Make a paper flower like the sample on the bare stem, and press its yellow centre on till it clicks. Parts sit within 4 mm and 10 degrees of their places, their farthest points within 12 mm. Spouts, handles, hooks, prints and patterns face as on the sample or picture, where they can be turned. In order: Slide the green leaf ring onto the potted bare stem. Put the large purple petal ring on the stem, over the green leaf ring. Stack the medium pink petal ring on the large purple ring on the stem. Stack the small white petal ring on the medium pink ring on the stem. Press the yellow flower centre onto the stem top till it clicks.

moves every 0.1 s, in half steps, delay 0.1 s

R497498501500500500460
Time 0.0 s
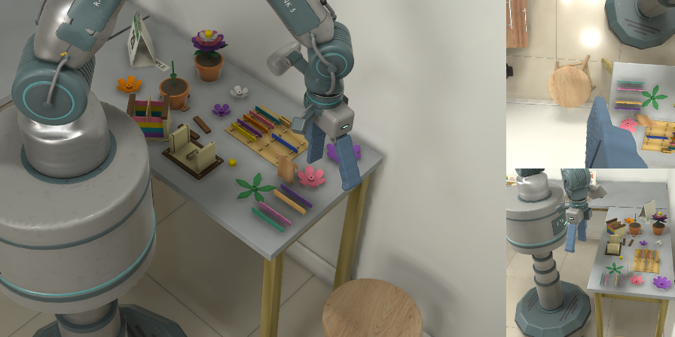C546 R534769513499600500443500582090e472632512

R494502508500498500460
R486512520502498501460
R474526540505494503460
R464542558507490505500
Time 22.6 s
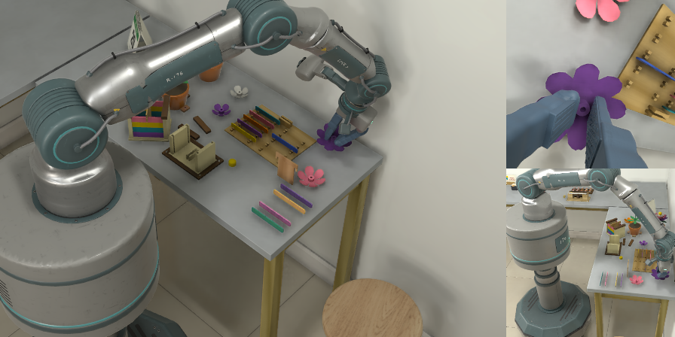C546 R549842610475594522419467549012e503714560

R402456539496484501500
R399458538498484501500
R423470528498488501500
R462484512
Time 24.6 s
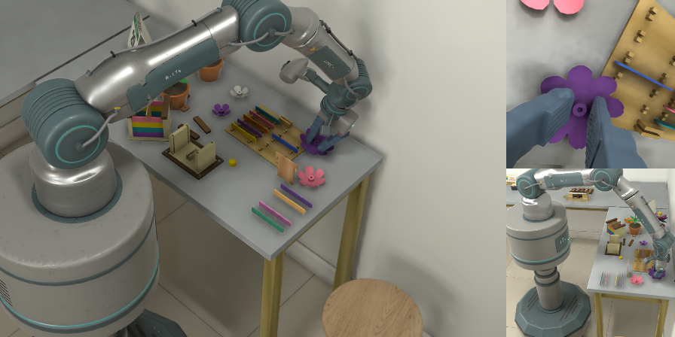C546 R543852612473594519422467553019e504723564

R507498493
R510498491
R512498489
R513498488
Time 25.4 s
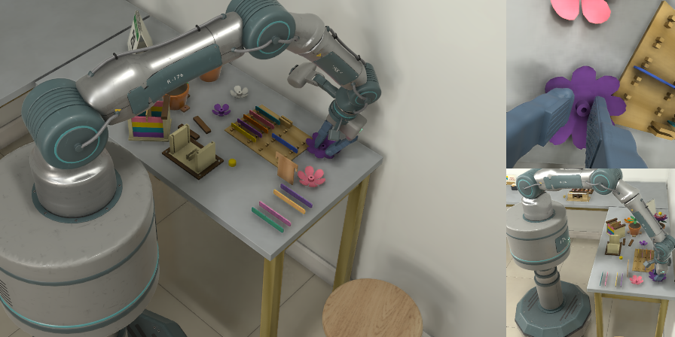C546 R548852608473594519422467553019e506725561

R503494497
R496492501
hold
hold
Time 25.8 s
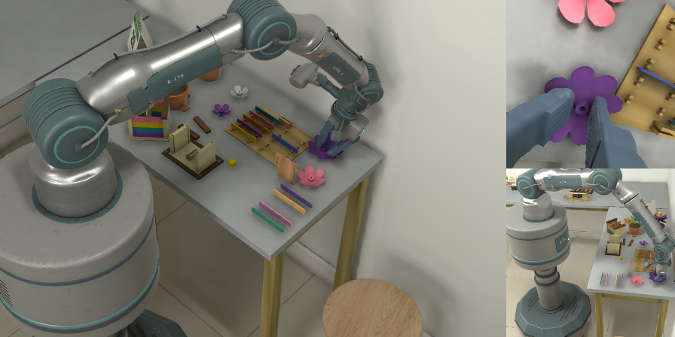C546 R549852608473594519422467553019e506725561

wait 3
R499502501500494500500
R497506503499490499500
R497508503499490499500
R497508500500496500500
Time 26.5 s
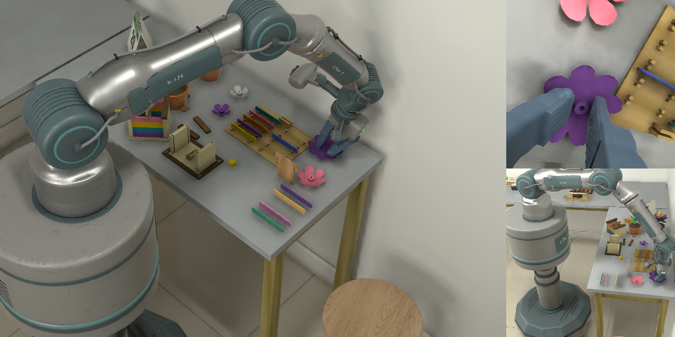C546 R549853608473595517419468550019e506727562

R499506498
R499506498
hold
R497508500500500500497
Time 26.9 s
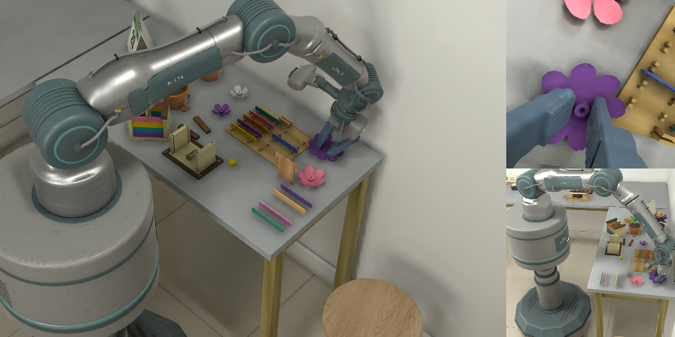C546 R549854608473595517419468549018e507728562

hold
R497510500
hold
hold
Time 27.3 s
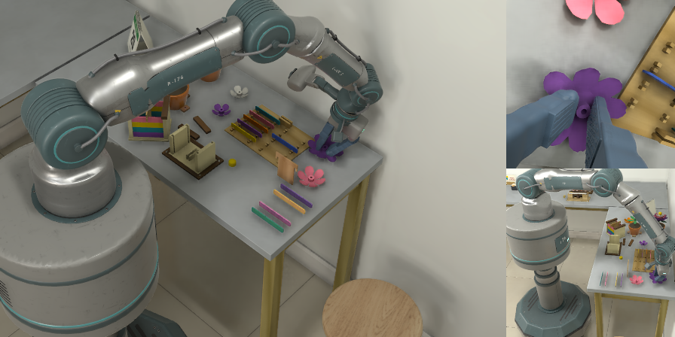C546 R549854608473595516419468549015e507728562

hold
R497506500501500502497
hold
hold
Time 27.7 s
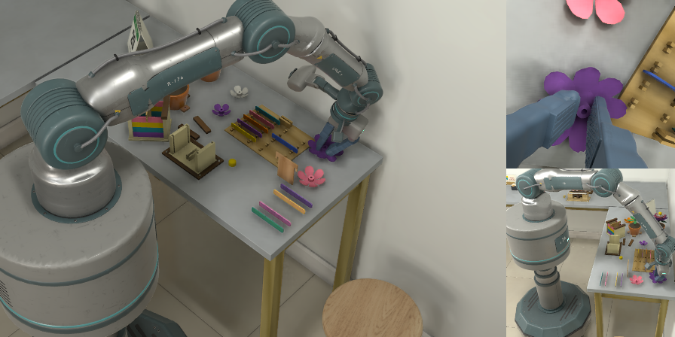C546 R549854608472595516419468549013e507729562

hold
R496496498
R496488498
R497480500
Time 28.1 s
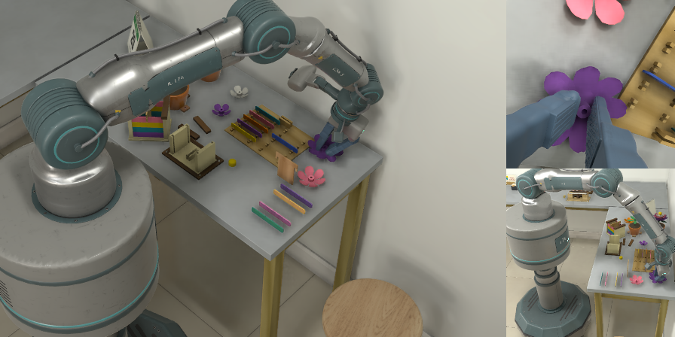C546 R549854608472595516419468549013e507728562

R497474500
R497482500
hold
hold
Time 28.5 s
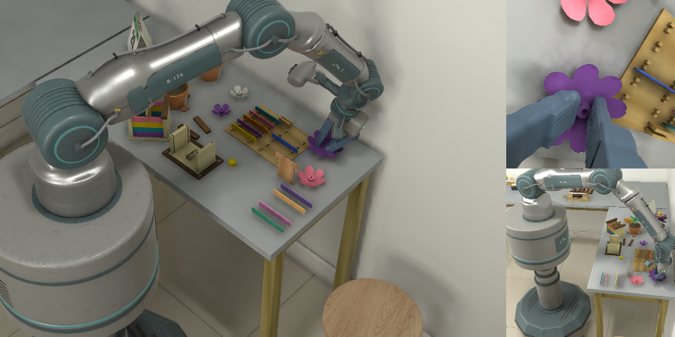C546 R549851608472595517419467549013e506725561

R499496498
R499496498
hold
hold
R499498498
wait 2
R499484498
R494470502
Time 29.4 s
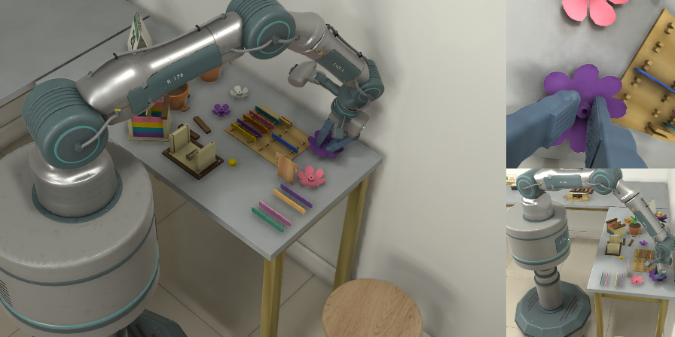C546 R549851608472595517419467549013e506725561

R476458509500498500500
R453456518500494500500
R429454530498492501500
R412454537498490501500
